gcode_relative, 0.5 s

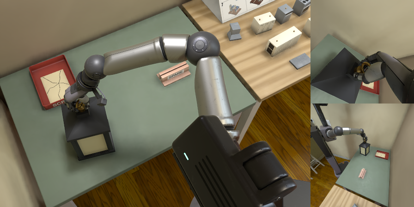R 503 -321 1054, -9 -3 -100, 95 31 -9, 18, tips 13 24 104, 17 54 105, 3 55 105, -10 49 102. Base. Camera 155 174 2002, 11 -50 -86, -98 -19 -1

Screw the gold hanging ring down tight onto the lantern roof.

G91 G1 X1.3 Y-1.5 Z-0.5 A0.1 B-0.1 C-52.9 S3.6
M100 (thumb) -1.0 -4.1 1.3
M100 (index) 0.9 2.7 0.9
M100 (middle) 0.6 0.9 0.9
